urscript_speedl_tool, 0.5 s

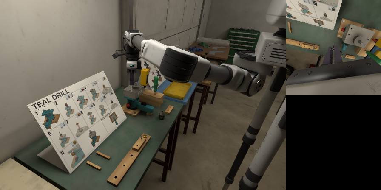R -38 357 810, 1 100 -1, -2 1 100, 8. Base. Camera 593, 3 47 88, 100 -5 0

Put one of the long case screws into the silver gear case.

speedl(in_tool([0.020, 0.125, 0.028, 0.01, -0.01, 0.11]), a=5)
rq_move(254)
set_base([0.000, 0.000, 0.000])
